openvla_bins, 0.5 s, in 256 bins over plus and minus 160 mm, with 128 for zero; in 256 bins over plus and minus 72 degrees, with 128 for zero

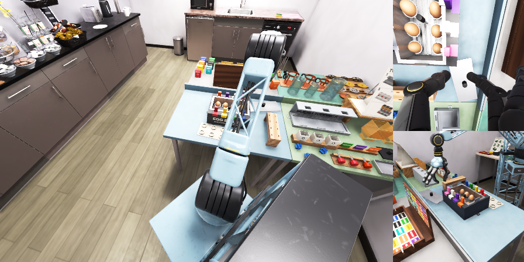R 419 -325 1072, -4 60 80, 23 -77 60, 37, tips 0 -31 176, 30 124 157, 0 29 178, -30 125 157. Camera 1584, 0 -64 -77

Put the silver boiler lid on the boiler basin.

182 134 143 126 173 180 61 128 128 128 128 128 128 128 128 128 128 128 128
